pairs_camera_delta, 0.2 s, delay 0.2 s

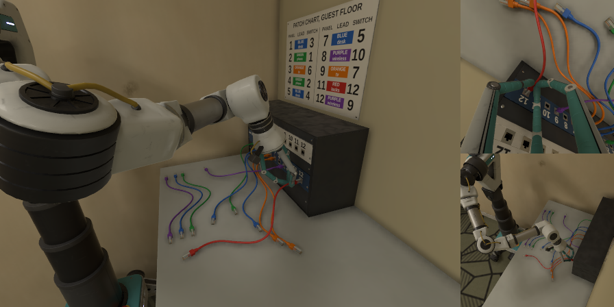R 170 83 645, 44 73 51, -42 -34 84, 1, tips 0 -13 199, 3 0 199, -3 1 200. Base. Camera 1262, -6 -92 -40

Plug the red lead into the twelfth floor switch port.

position x=+4 y=-3 z=+0 rotation rx=+0.0 ry=-0.1 rz=+0.0 grip=+73 thumb thumb_x=+0 thumb_y=+39 thumb_z=-20 index index_x=-48 index_y=-26 index_z=-35 middle middle_x=+48 middle_y=-28 middle_z=-36
